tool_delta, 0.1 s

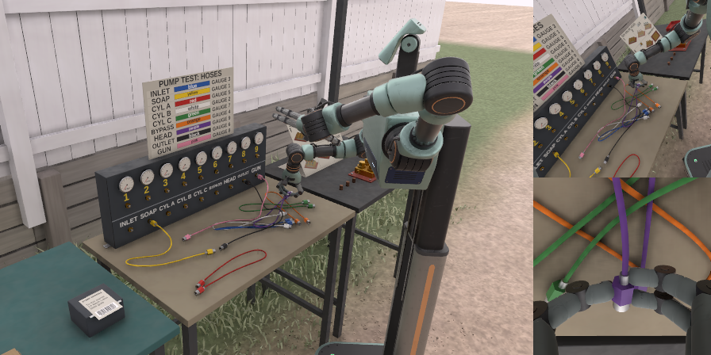R 133 944 1870, -5 98 20, -90 -13 41, 11, tips 0 -15 128, 12 13 130, -12 14 131. L 136 428 1306, -1 34 94, 91 40 -13, 126, tips 0 102 126, 12 -103 129, -12 -103 129. Base. Camera 981, 1 42 91, 100 -3 0

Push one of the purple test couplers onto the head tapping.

R521539473498502472489t500513493i500489493m500488493 L500500500t500500500i500500500m500500500 B500500500
